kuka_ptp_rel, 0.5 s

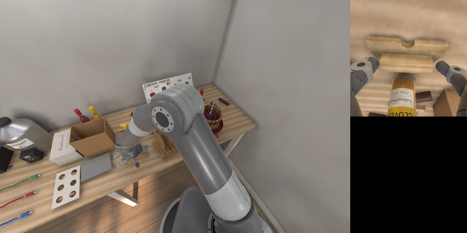R joints -56 41 20 110 -59 28 -25, 262 539 48, 18 19 -97, -70 71 1, 95, tips 0 -62 176, 30 121 161, 0 57 178, -30 123 158. Torso joints 755. Base. Camera 13 182 841, 61 21 -76, 32 -95 0

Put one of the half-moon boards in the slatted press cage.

GRIP(70.4)
SET_thumb({thumb_x 0.0, thumb_y 13.8, thumb_z -1.0})
SET_index({index_x 0.0, index_y -4.5, index_z 3.3})
SET_middle({middle_x 0.0, middle_y -21.7, middle_z -2.9})
SET_ring({ring_x 0.0, ring_y -4.0, ring_z 4.0})
